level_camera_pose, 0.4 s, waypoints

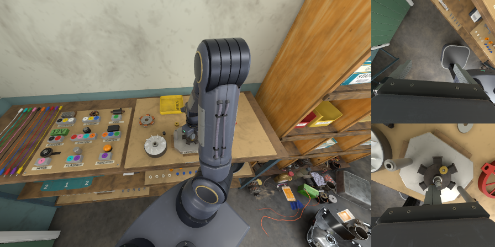R 38 643 407, 0 100 0, 78 0 63, 0. L -564 412 -113, 0 100 0, 73 0 68, 110. Base. Head -43 52. Camera 739, 0 79 61, 100 0 0
R509661352500600500578500563000 L359603222500600500573500568110 B500500500 E500500

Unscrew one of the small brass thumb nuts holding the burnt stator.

R509662351500600500494500600005
